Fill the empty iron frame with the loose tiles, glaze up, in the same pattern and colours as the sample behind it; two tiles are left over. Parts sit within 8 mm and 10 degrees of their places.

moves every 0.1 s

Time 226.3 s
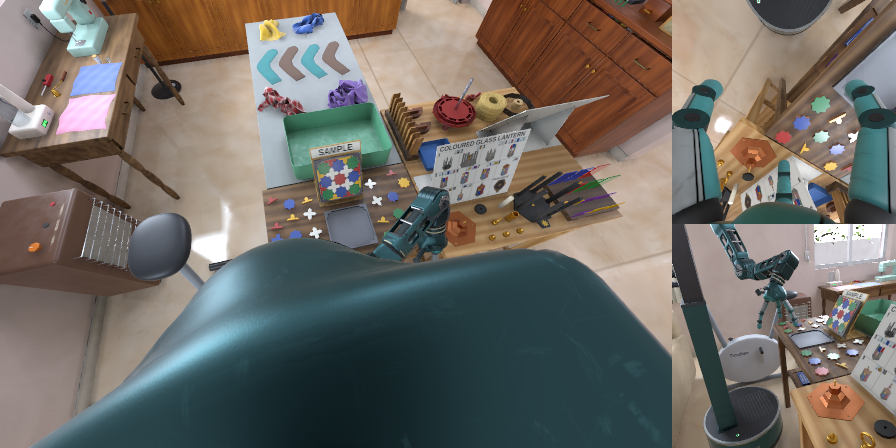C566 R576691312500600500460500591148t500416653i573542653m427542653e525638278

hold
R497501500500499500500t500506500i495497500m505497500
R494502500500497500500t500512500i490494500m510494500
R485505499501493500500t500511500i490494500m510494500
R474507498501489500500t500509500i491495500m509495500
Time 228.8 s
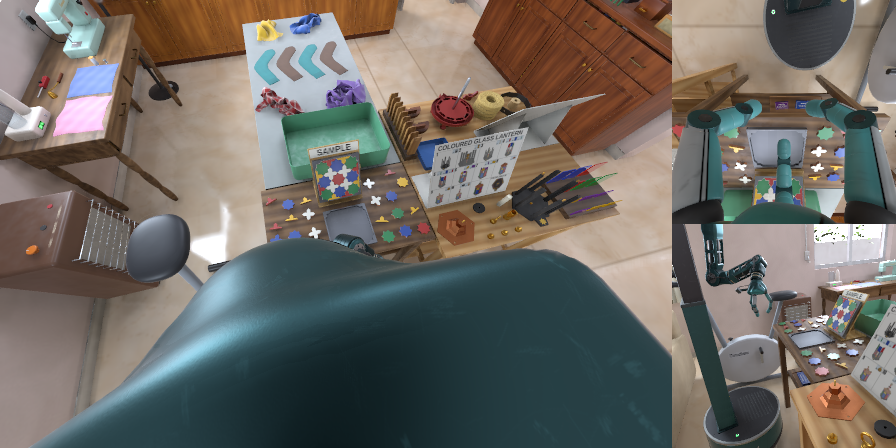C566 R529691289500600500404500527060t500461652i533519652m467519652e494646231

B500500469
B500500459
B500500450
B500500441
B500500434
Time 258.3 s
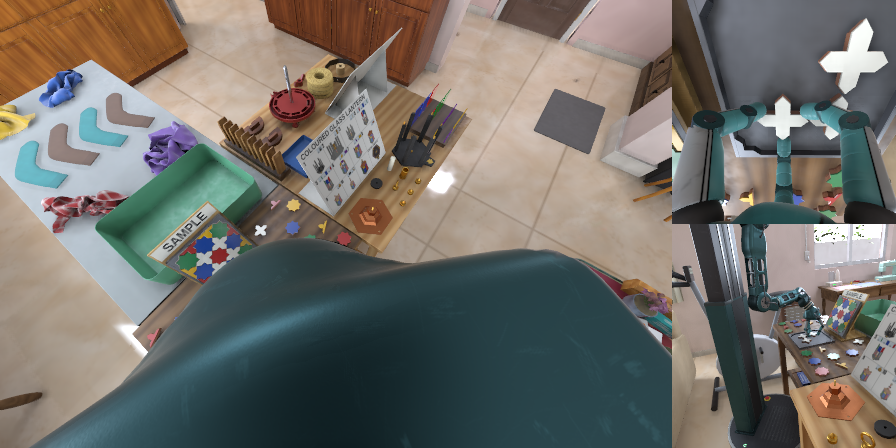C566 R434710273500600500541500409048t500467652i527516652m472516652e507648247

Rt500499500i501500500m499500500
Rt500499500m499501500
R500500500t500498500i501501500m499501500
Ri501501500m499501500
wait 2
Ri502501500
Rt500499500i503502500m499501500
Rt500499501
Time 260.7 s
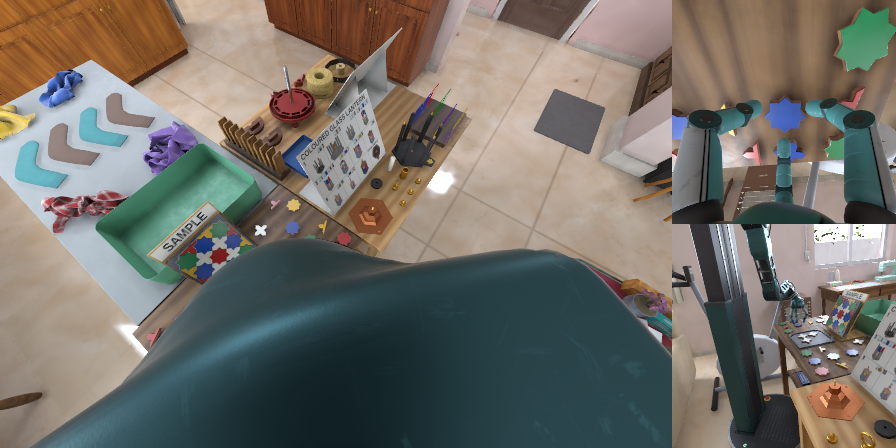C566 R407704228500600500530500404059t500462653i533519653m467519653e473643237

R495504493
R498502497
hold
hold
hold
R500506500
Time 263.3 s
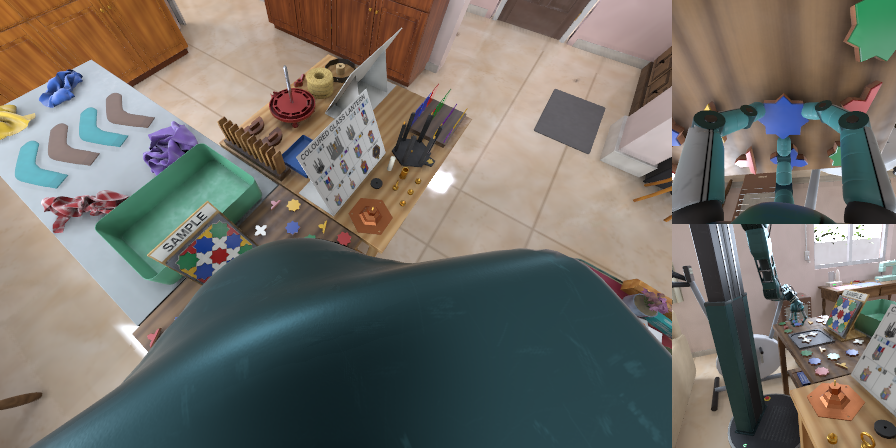C566 R406710226500600500529500404048t500467652i527516652m472516652e470642236

R503485504
R508483509500499500500
R513484515
R520487523500498500500
R526491531500497500500
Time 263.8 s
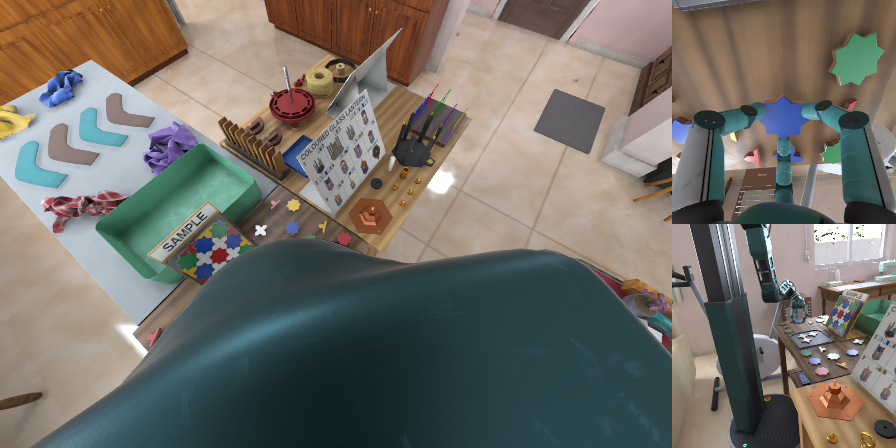C566 R412703234500600499531500405048t500467652i527516652m472516652e478645240

R532495537501496500500
R535497540501496500500
R535499540500496499500
R532501538500496499500
R528502532500497500500i488492495m512491495
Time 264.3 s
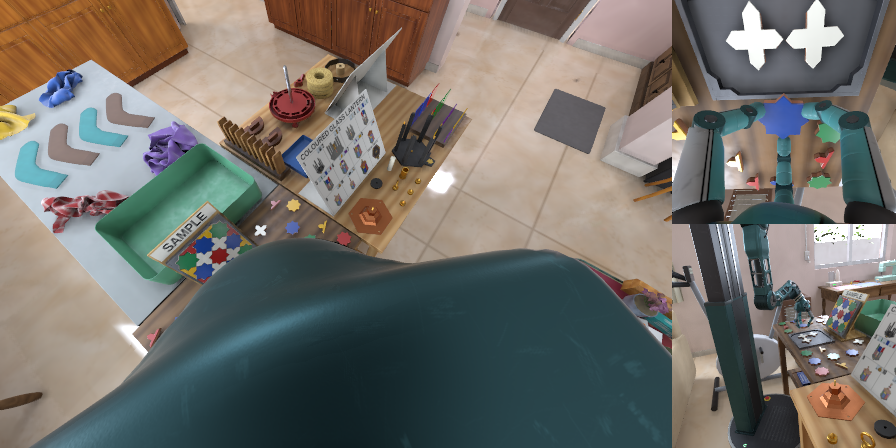C566 R429702253500600499538499408048t500467652i527516652m472516652e498648248

R523503526501498500500i488492495m512491495
R517503519501498500500i488492495m512491495
R511503513i488492496m512491495
R506502508i488492496m512491495
R503501504i489491496m512491495
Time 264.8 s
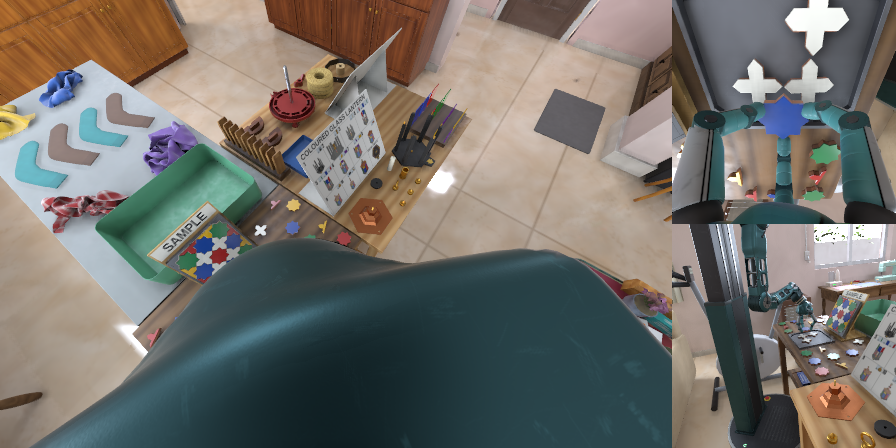C566 R435703261500600500540500408048t500467652i527516652m472516652e508647249

R501501502i488491495m512491495
Ri488491495m512491495
Ri488491495m512491495
Ri489491495m512491495
Ri489491495m512491495
R500501500500499500500i489491495m512491495
R500504499i489491495m512491495
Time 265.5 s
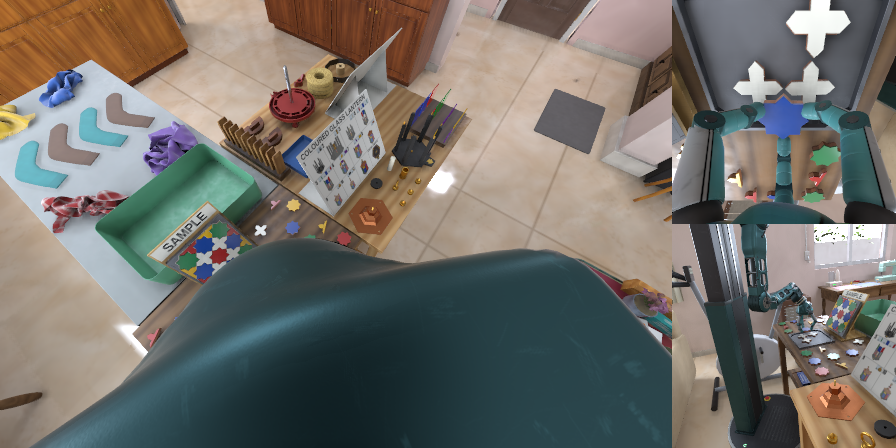C566 R436704262500600500541500409047t500467652i527516652m472516652e509647249

R501507499i489491496m512491495
R500507500i489491496m512491495
R500505500i489491496m512491495
Ri489491495m512491495
R500501500500499500500t500506498i494495498m506495498
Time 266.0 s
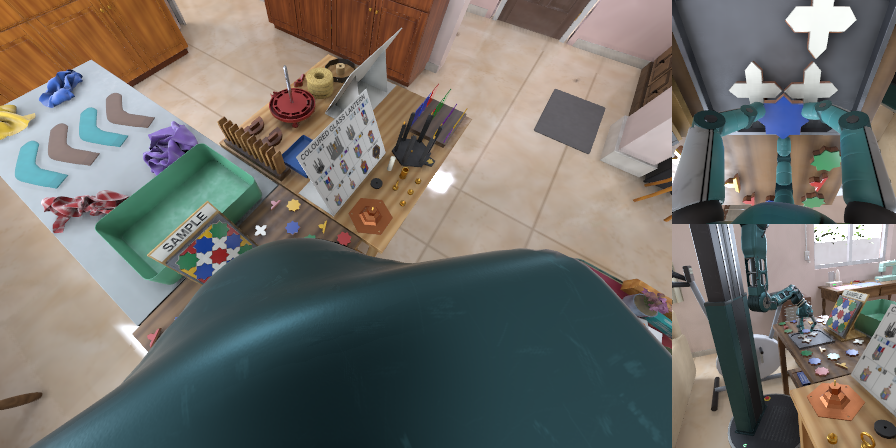C566 R436706261500600500541500409048t500467652i527516652m472516652e509647249

R500500500t500499500i499500500m501500500
Ri501500500m499500500
Rt500499500i501501500m499501500
Rt500498500i502501500m498501500
Rt500498500i502501500m498501500
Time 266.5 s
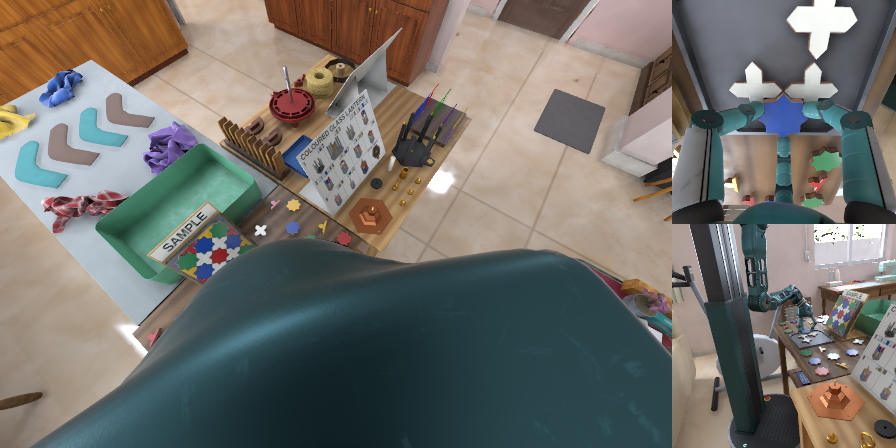C566 R436706261500600500542500409053t500464652i530517652m470517653e509647249

Rt500498500
Rt500499500i502501500m498501500
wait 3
R502496503500502500500
R504492508500504500500
R507490517500507500500
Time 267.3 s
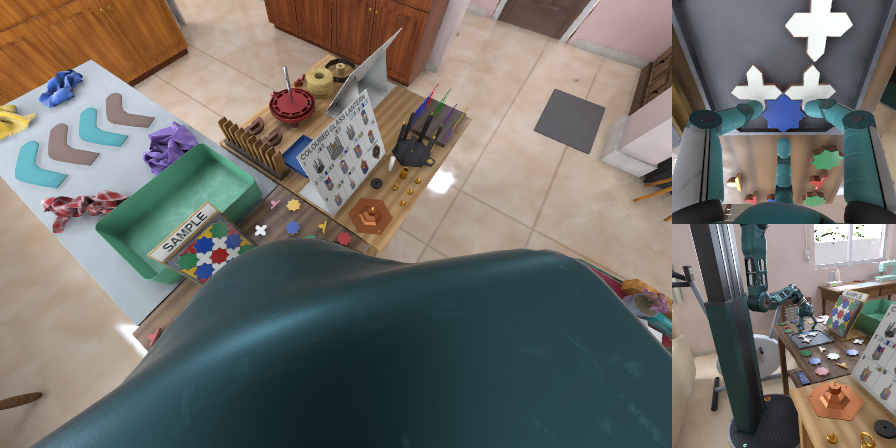C566 R437705263500600500539500408057t500463652i532518652m468519653e509647249

R510491525500510500500t500499500i501501500m499501500
R514493536500514500500
R517496544500518500500
R517498551501521500500
R516499556501523500500
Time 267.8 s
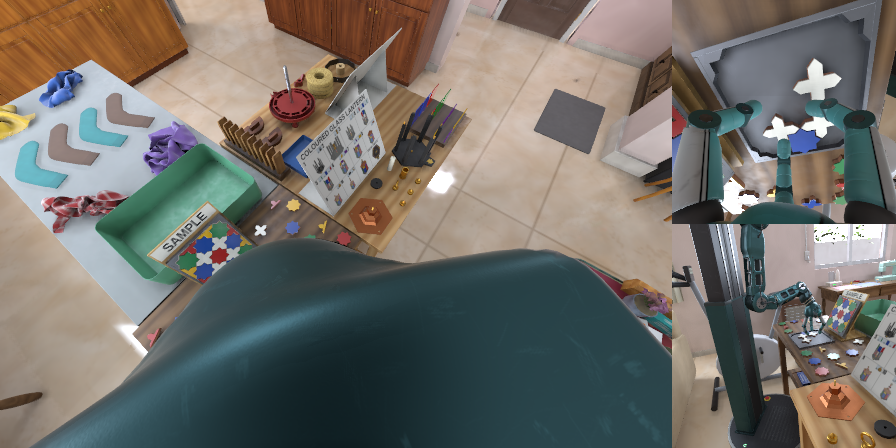C566 R444702282500600499514499401059t500462652i533519652m467519653e509647245

R514499559501523500500
R512500561501523499500
R507500561501523499500
R502500561501524499500
R494499560501524500500
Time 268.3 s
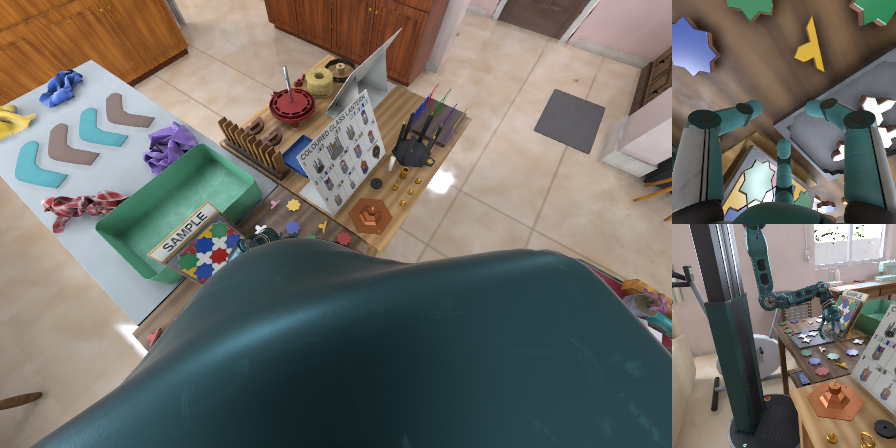C566 R449702312500600499472499404059t500462652i533519652m467519653e494648253

R485499558501523499500
R475501550501522499500
R468503539501519499500
R467505526501516500500
R471506516501513500500
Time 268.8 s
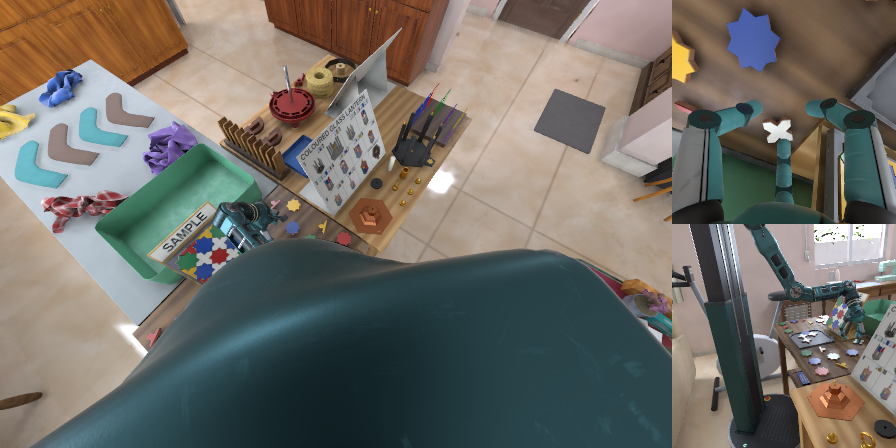C566 R436703335500600499440499420059t500462652i533519652m467519653e472639275

R478506508501509500500
R485505505501506500500
R492504502
R497502501500501501500
hold
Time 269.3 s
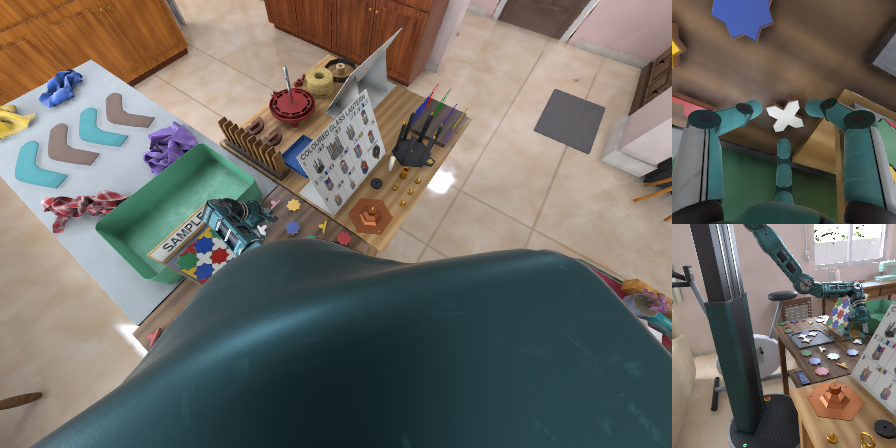C566 R429706338500600500432500426059t500462652i533519652m467519653e464634281

R500500500
hold
hold
R499506501501500501500
R499512501502500503500m501500500
R500513501t500504499i495497499m505497499
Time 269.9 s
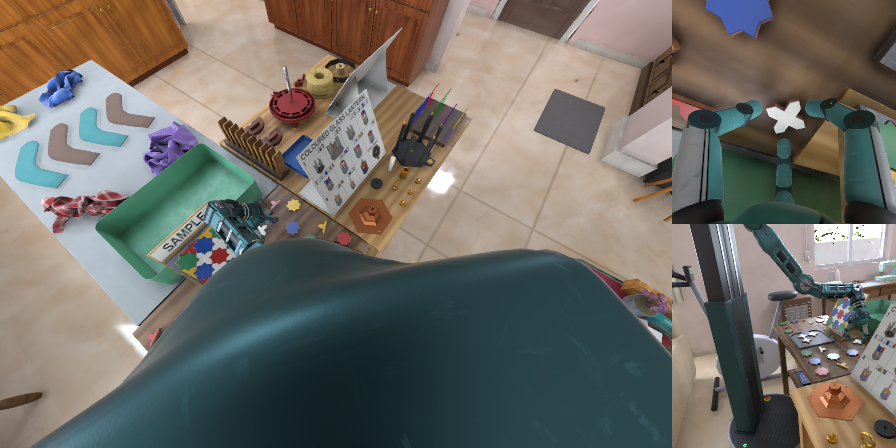C566 R429708338498600501432499426059t500462652i533519652m467519653e465634281

R500511500t500502500i498499500m502499500
R500507500t500502499i497498499m503498499
Rt500506499i493496498m507496498
Rt500501500i499499500m502499500
R500500500t500503500i495497499m505497499
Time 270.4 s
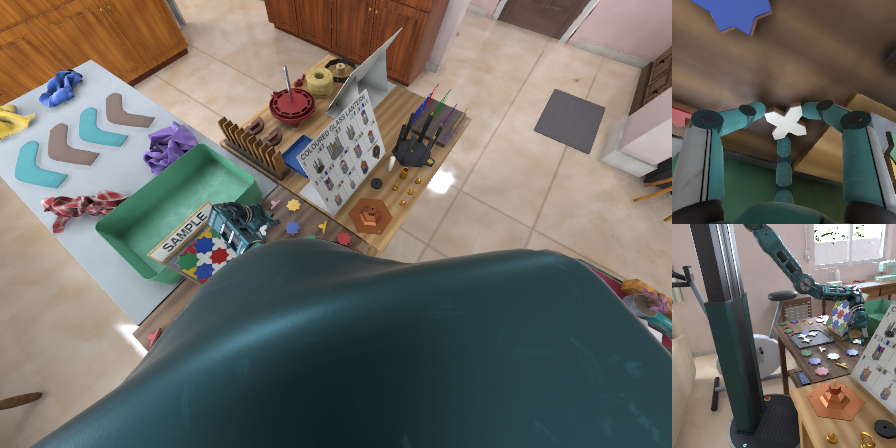C566 R429711338497600502432499426050t500466652i529517652m471517652e464634281

Rt500507498i491495497m510494497
Rt500510497i488493496m513493495
hold
Rt500511497i488493496m513493496
hold
hold
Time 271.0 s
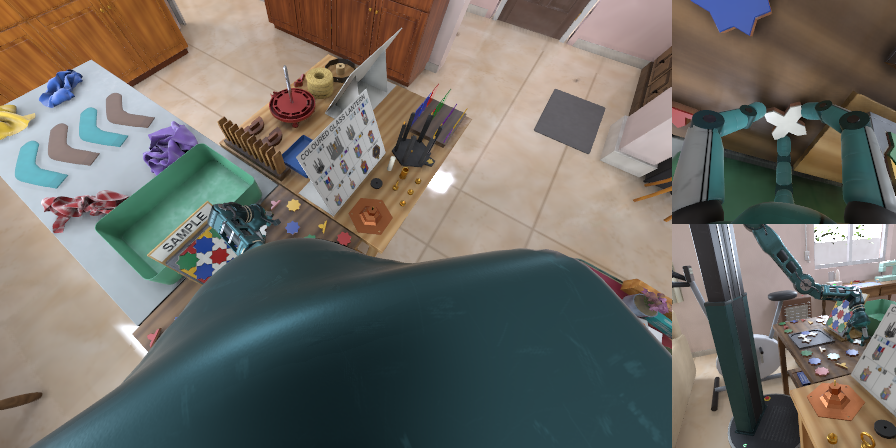C566 R429711338497600502432499426047t500467652i527516651m473516652e464634281

R500497500t500510497
R500493500
R500488500
R500486500
R500485500499500498500
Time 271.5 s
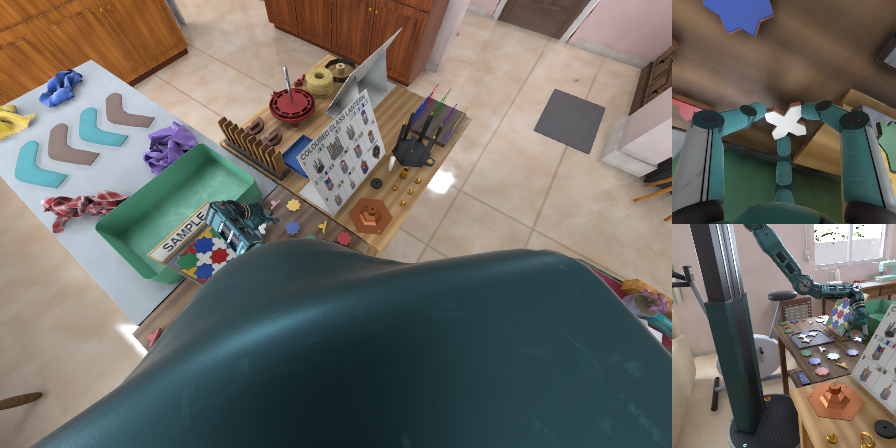C566 R429707338497600502432499426047t500467652i527516651m473516652e465634280

R500487500498500497500
R502490500
R507494498499500499500
R516496494500499499500
R523496488
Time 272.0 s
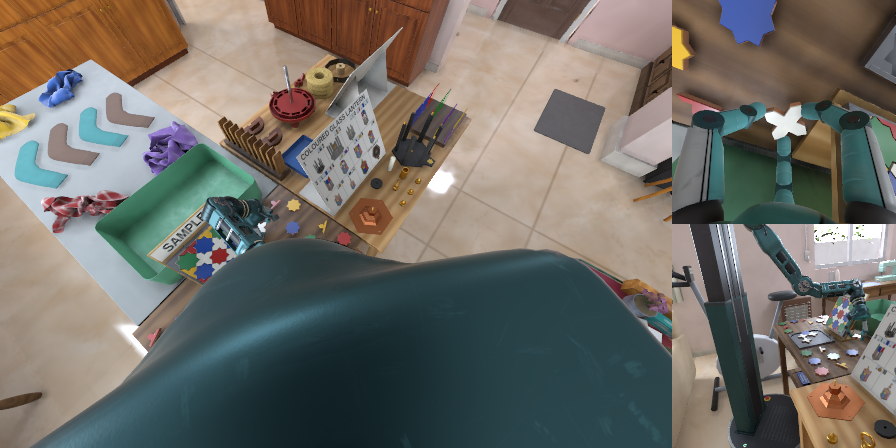C566 R432702337500600500433500426047t500467652i527516651m473516652e467636279

R529497478500498500500
R530498468500497500500
R527499458500497500500
R521500451500497500500
R514500446499497500500
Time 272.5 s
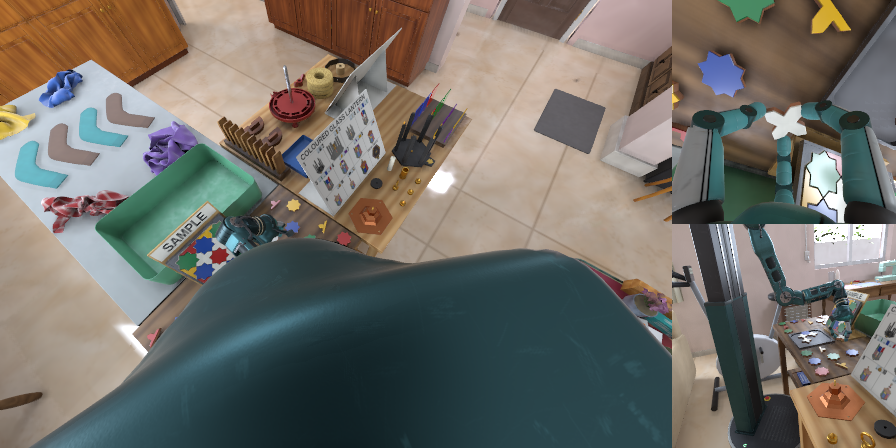C566 R445701320500600501436500423047t500467652i527516651m473516652e483645262

R508501445499497500500
R502501447499497500500
R498502452499497500500
R495503461
R494504470499498500500
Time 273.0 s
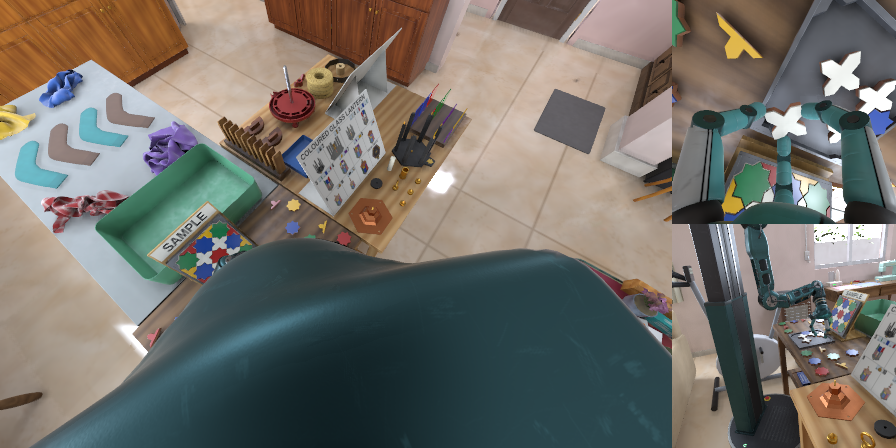C566 R447702294500600500440500420047t500467652i527516651m473516652e495648251

R494504479
R495503486
R496502493
R498501497
Ri489492496m512492495
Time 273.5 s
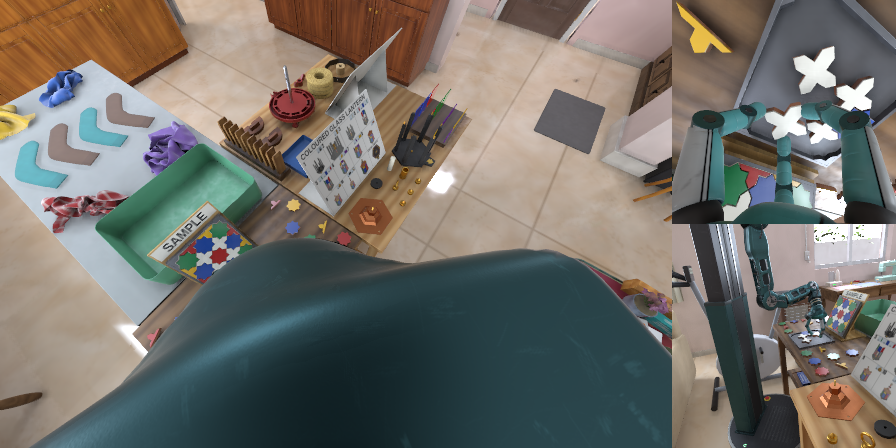C566 R445703288500600500441500419047t500467652i527516651m473516652e496648250

Ri489492496m512492495
Ri489492496m512492495
Ri489492496m512492495
Ri489492496m512492495
R499504500i489492496m512492495
R499508500500499500500i489492496m512492495
R499511499i489492496m512492495
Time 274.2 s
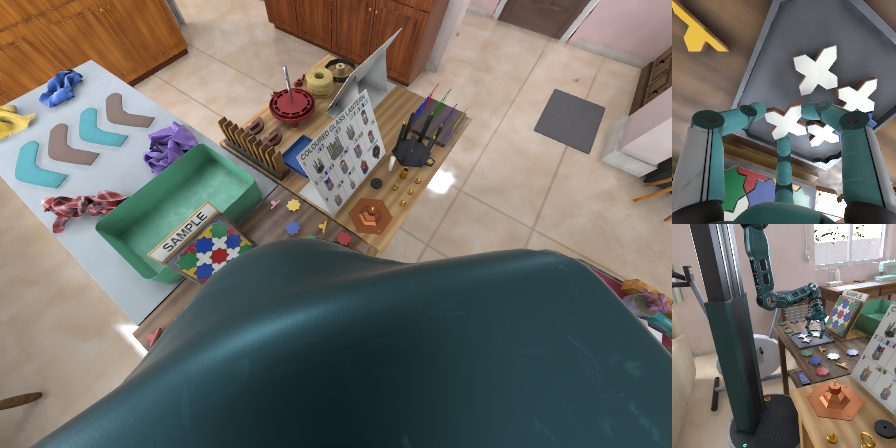C566 R444705288500600500441500419047t500467652i527516651m473516652e496648250

R500511499500499500500i489492496m512492495
R500509500i489492496m512492495
R500506500i489492496m512492495
Ri489492496m512492495
R500501500t500508498i492494498m509494497
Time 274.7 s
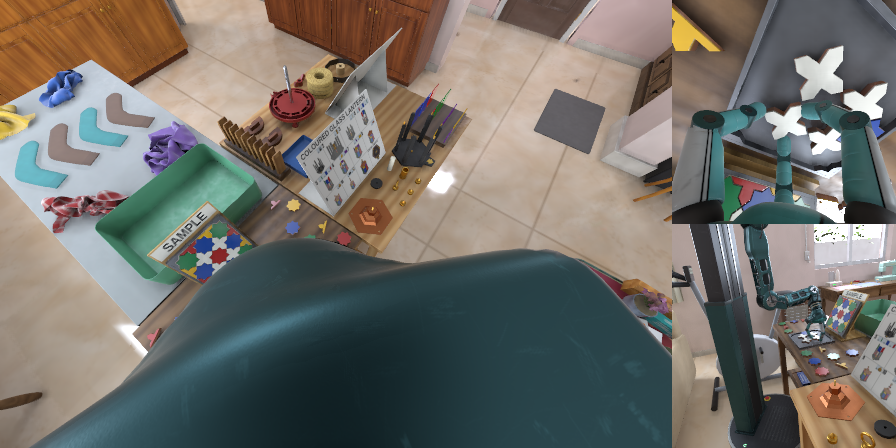C566 R444709287500600500442500419047t500467652i527516651m473516652e496648250

Rt500503499i497498499m503498499
Rt500499500i501500500m499500500
R500500500t500499500m499501500
Rt500498500i501501500m499501500
Ri501501500m499501500
hold
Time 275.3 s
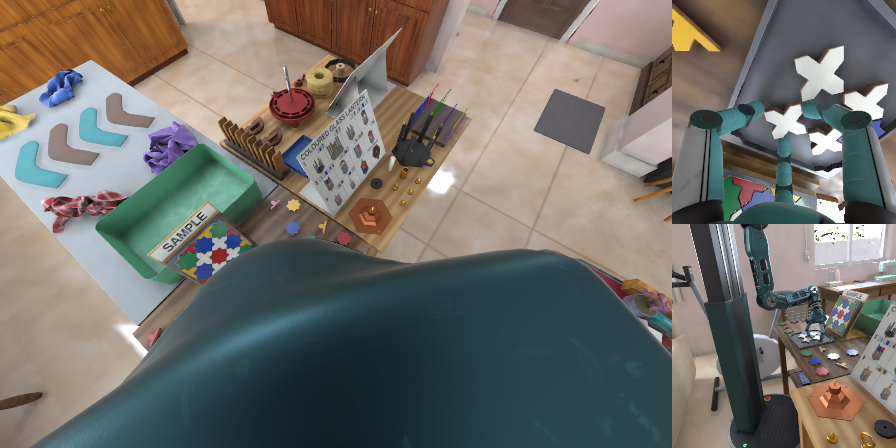C566 R444709287500600500442500419053t500464652i530517652m470517652e496648250

Ri501501500m499501500
Ri502501500m498501500
Rt500499500m498501500
Ri502501500m498501500
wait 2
R503494501
R508487503500501500500
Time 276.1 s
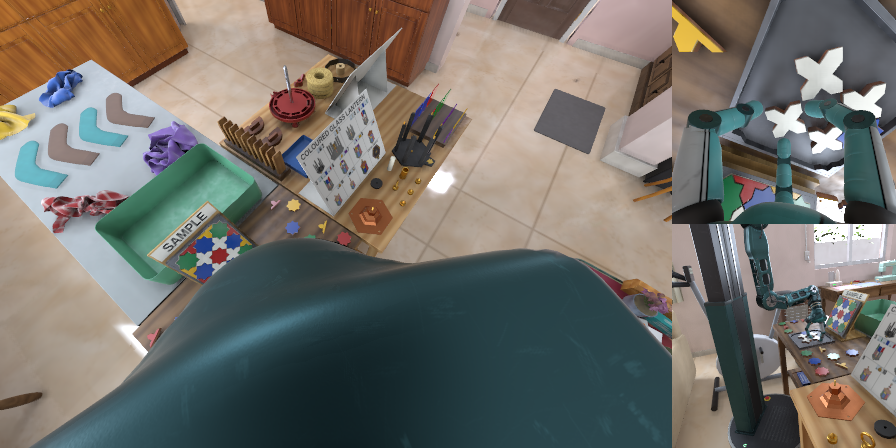C566 R445707288500600500442500419057t500463652i532518652m468518652e496648250

R516484507500504500500
R523486510500506500500t500499500i501501500m499501500
R532490515500508499500
R541494518500510499500
R547496521501512500500
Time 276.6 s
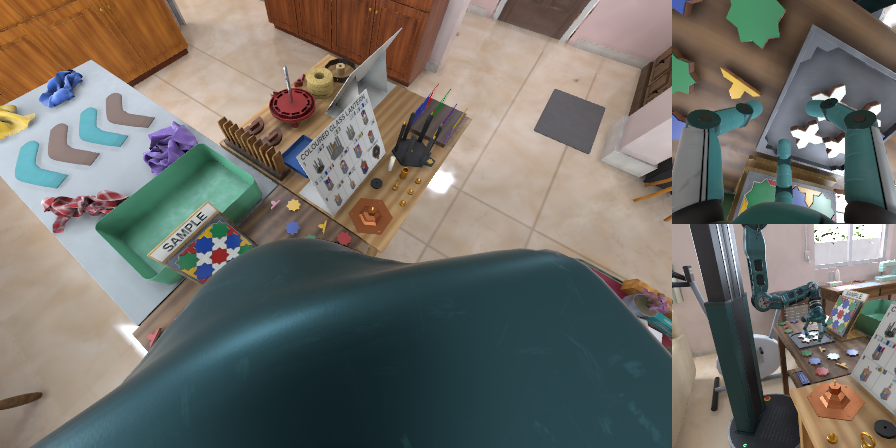C566 R461702295500600499431499427059t500462652i533519652m467519652e502648246

R550498522501512500500
R551499522501513499500
R551500522501513499500
R548502522501512499500
R544504520500511499500
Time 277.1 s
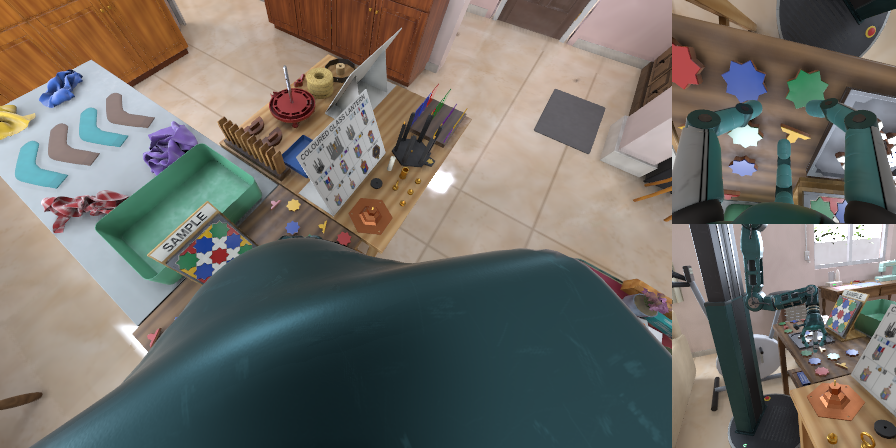C566 R486702306499600499417499444059t500462652i533519652m467519652e505647239

R536506516500509499500
R528507513501507499500
R520507509501505499500
R513506506501503499500
R507504504
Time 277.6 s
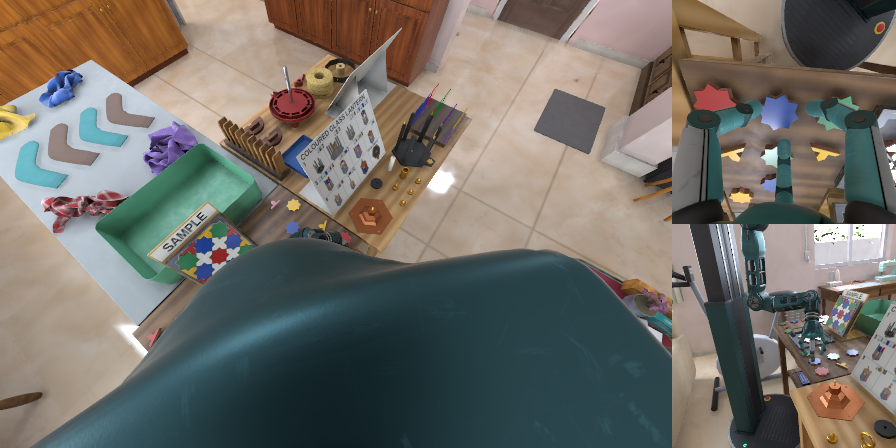C566 R498705311500600500412500453059t500462652i533519652m467519652e502647240

R503502502
hold
hold
hold
R500507500
R499513500t500501500i499499500m501499500
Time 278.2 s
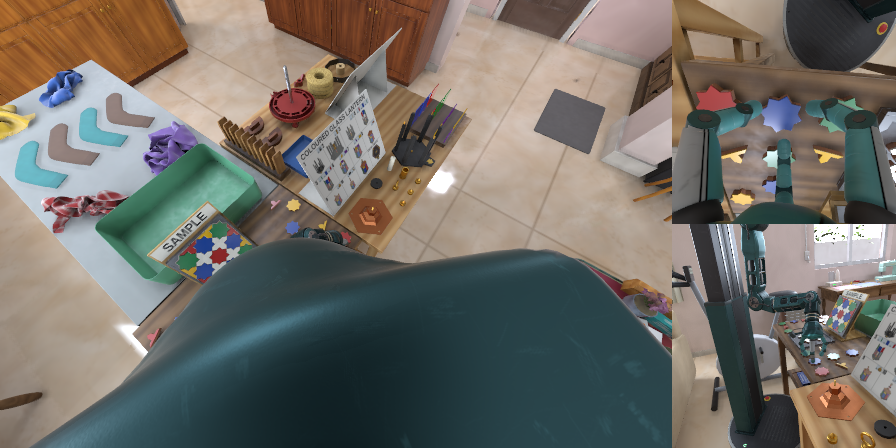C566 R498706311500600500412500452059t500462652i533519652m467519652e502647240

R499514500t500502500i497498500m504498500
R499511501t500501500i499499500m502499500
R500508501t500501500i499499500m502499500
Rt500505499i494497498m506497498
Rt500504500i497498500m504498500
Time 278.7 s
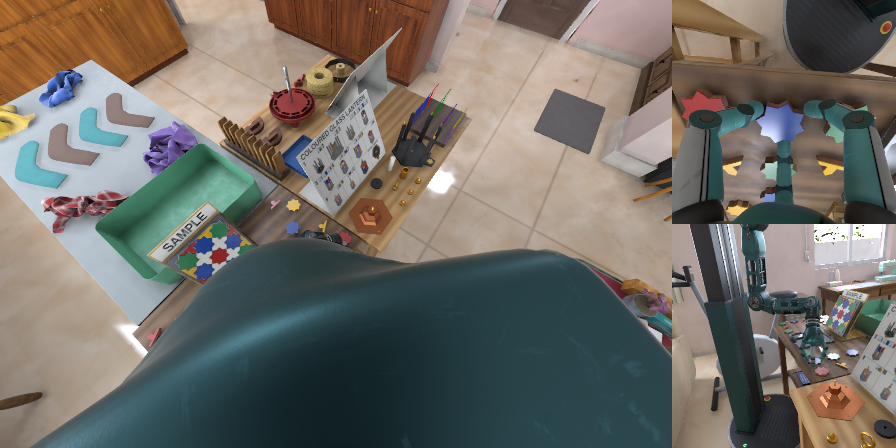C566 R498712312500600500412500452053t500464652i530517652m470517652e501648240

Rt500503501i497498501
Rt500501500i499499500m502499500
Rt500505499i493496498m508496498
Rt500509497i488493495m513493495
Rt500510497i487493496m513492495
Ri488493496
hold
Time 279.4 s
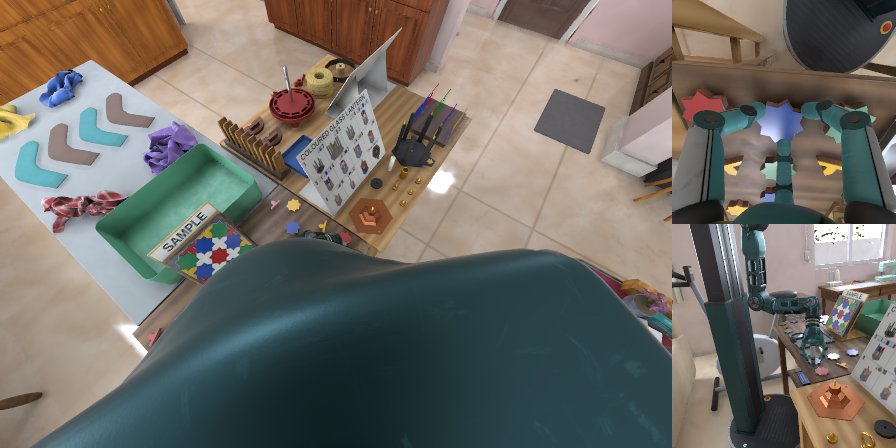C566 R498712312500600500412500452048t500467652i528516652m472516652e501648240

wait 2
R500497500
R500493499
R497488498500499500500
R493484497500496500500
R485482492498492500500
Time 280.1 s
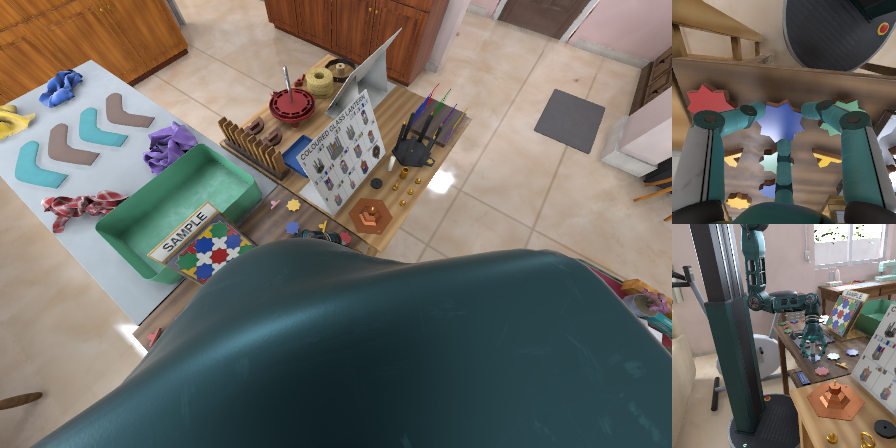C566 R497707311500600500413500451048t500467652i528516652m472516652e502647239

R477483487496488500500
R470487479495483499500
R466491471495479499500
R464494462495476499500
R464496456495474499500
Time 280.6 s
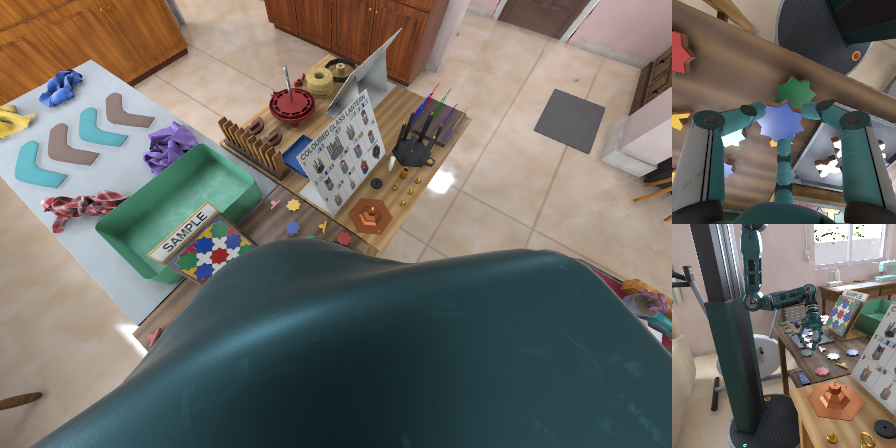C566 R482701298504600493433498426048t500467652i528516652m472516652e508647237

R466499452498473500500
R468501451501474502500
R472503453503475504500
R475504457503477504500
R478505465502481505500
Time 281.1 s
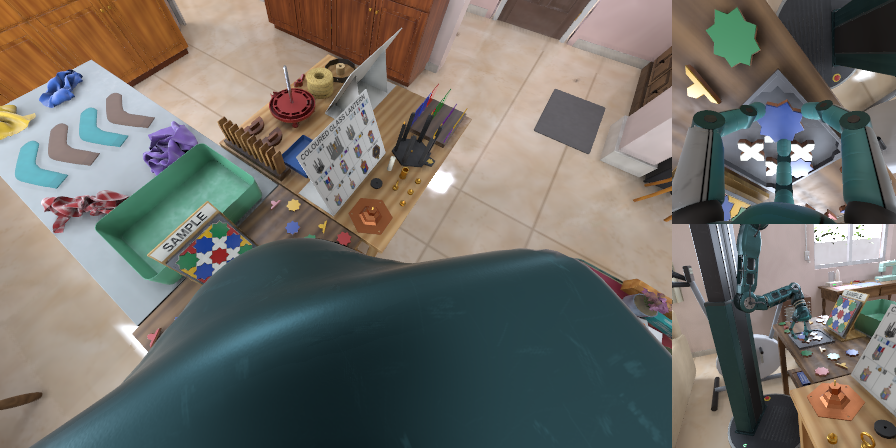C566 R466701275504600499472500404048t500467652i528516652m472516652e523644243

R481506472501486505500
R487505481500490503500
R491503488500493501500
R494501494499496501500
R497501497
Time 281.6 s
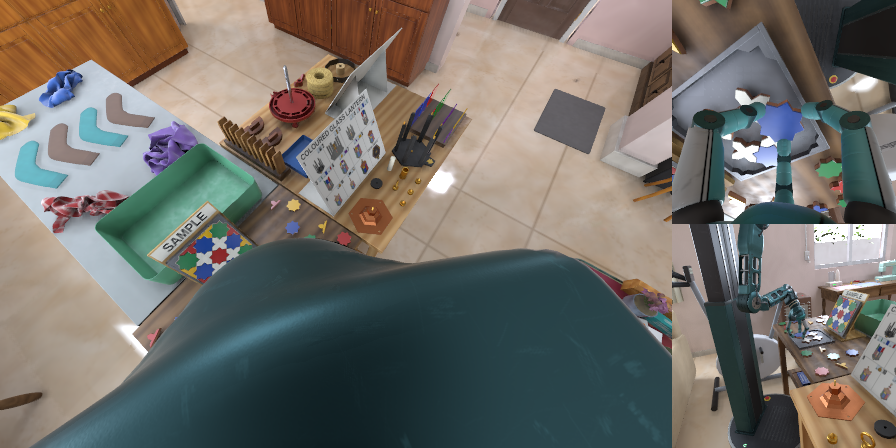C566 R460703266501600500489501401048t500467652i528516652m472516652e524644249

hold
hold
hold
R500503500
R500506500500501500500
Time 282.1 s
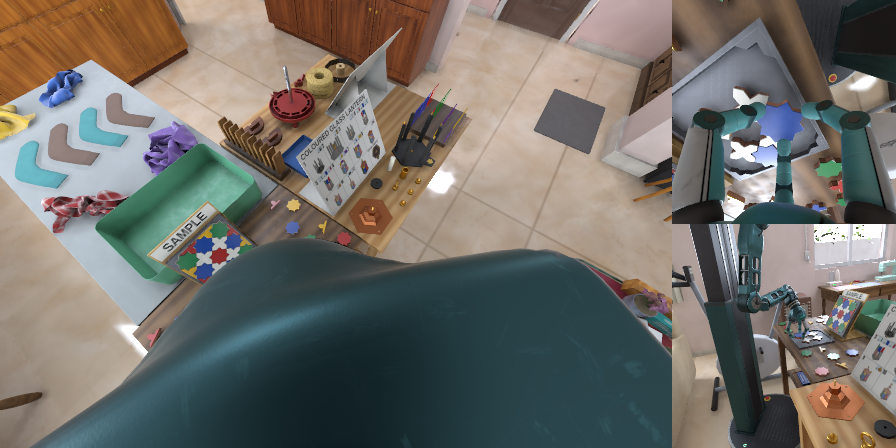C566 R460704265500600500489500401048t500467652i528516652m472516652e524644249

R500507500
R500506500
hold
R500502500t500507498i491495497m509495497
Rt500502499i497498499m503498499
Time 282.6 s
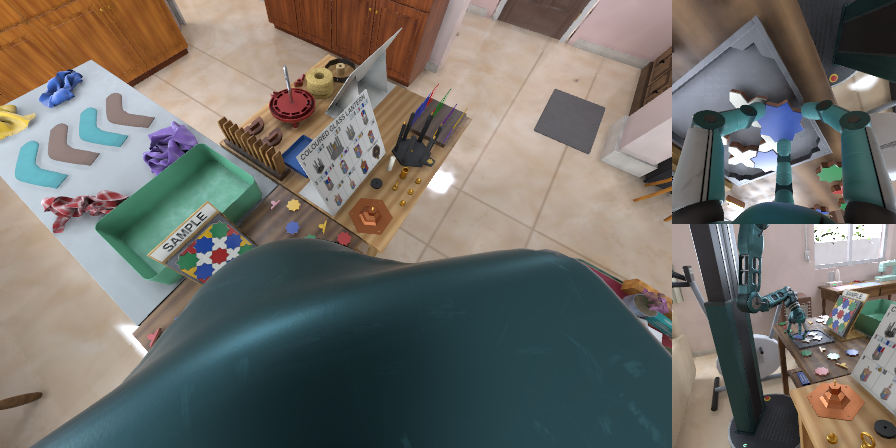C566 R460707265500600500488500401048t500467652i528516652m472516652e523644249

Rt500499500i501500500m499500500
Rt500499500i501501500m499501500
Rt500498500i502501500m499501500
Rt500498500m499501500
hold
Ri501501500m498501500
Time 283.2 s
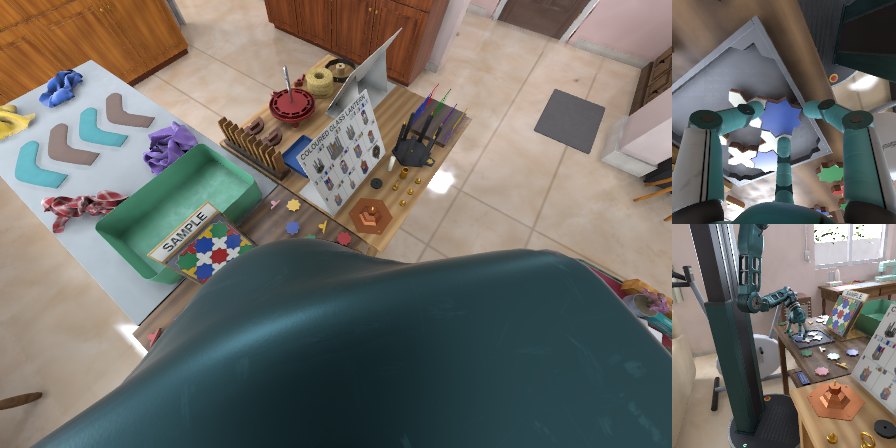C566 R460706265500600500488500401055t500463652i531518652m469518652e523644249

Rm498501500
Ri501501500
Rt500499500
R500499500
R500495503
R500492508m499500500
R501491517
